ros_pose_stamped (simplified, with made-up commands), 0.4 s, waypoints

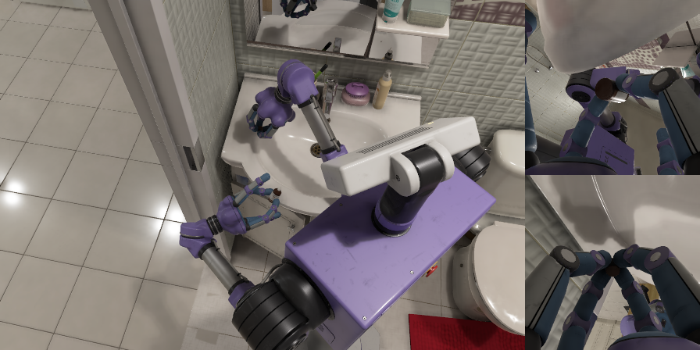R 583 -157 962, 28 28 -92, -83 54 -9, 11, tips 0 -16 179, 16 -1 178, 0 15 179, -15 0 178. L 387 -37 903, -26 -96 10, 96 -27 -12, 20, tips 0 19 179, 115 0 177, 1 -20 178, -115 0 177. Camera -78 351 2085, 40 -31 -86, -64 -77 -3
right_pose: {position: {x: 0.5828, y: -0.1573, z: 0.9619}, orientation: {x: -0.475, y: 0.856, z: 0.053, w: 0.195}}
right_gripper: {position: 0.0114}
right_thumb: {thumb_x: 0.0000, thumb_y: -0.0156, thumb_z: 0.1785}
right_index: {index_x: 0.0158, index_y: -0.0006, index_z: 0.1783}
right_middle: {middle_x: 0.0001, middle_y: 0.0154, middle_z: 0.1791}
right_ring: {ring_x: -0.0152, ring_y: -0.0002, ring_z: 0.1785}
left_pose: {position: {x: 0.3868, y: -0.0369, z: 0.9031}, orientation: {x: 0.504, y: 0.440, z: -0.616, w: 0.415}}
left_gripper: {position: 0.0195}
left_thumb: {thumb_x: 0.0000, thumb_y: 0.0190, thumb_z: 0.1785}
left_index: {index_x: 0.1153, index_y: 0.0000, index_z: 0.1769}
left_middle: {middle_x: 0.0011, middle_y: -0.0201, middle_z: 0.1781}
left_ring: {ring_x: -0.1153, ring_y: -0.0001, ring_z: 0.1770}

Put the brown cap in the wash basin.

right_pose: {position: {x: 0.6124, y: -0.1654, z: 0.9572}, orientation: {x: -0.343, y: 0.925, z: 0.043, w: 0.155}}
right_gripper: {position: 0.0000}
right_thumb: {thumb_x: 0.0000, thumb_y: -0.0070, thumb_z: 0.1737}
right_index: {index_x: 0.0042, index_y: 0.0008, index_z: 0.1718}
right_middle: {middle_x: 0.0019, middle_y: 0.0012, middle_z: 0.1714}
right_ring: {ring_x: -0.0011, ring_y: -0.0028, ring_z: 0.1704}
left_pose: {position: {x: 0.3867, y: -0.0371, z: 0.9034}, orientation: {x: 0.504, y: 0.440, z: -0.616, w: 0.415}}
left_gripper: {position: 0.0047}
left_thumb: {thumb_x: 0.0000, thumb_y: -0.0004, thumb_z: 0.1672}
left_index: {index_x: 0.1160, index_y: 0.0000, index_z: 0.1765}
left_middle: {middle_x: -0.0009, middle_y: 0.0109, middle_z: 0.1581}
left_ring: {ring_x: -0.1160, ring_y: 0.0000, ring_z: 0.1768}
